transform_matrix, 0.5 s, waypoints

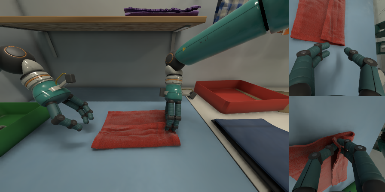R 453 -91 28, -47 9 -88, -88 -5 47, 0, tips 0 -6 147, 12 8 149, -12 7 148. L 428 195 72, -19 -63 -76, -96 -6 28, 36, tips 0 27 146, 12 -25 147, -12 -26 147. Base. Head 0 29. Camera 199 0 289, 88 0 -48, 0 -100 0
right matrix: 0.000 -0.882 -0.472 0.453 -0.995 -0.049 0.092 -0.091 -0.104 0.469 -0.877 0.028; gripper: 0.000; thumb: 0.000 -0.006 0.147; index: 0.012 0.008 0.149; middle: -0.012 0.007 0.148
left matrix: 0.220 -0.958 -0.187 0.428 -0.776 -0.056 -0.628 0.195 0.591 0.283 -0.756 0.072; gripper: 0.036; thumb: 0.000 0.027 0.146; index: 0.012 -0.025 0.147; middle: -0.012 -0.026 0.147
base: 0.000 0.000 0.000
head: -0.001 0.501

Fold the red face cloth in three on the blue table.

right matrix: 0.000 -0.882 -0.471 0.453 -0.995 -0.049 0.092 -0.091 -0.104 0.469 -0.877 0.028; thumb: 0.000 0.006 0.142; index: 0.012 -0.002 0.144; middle: -0.012 -0.001 0.144
left matrix: 0.205 -0.962 -0.181 0.428 -0.795 -0.056 -0.605 0.194 0.572 0.267 -0.776 0.073; thumb: 0.000 0.027 0.145; index: 0.012 -0.026 0.146
head: 0.000 0.502
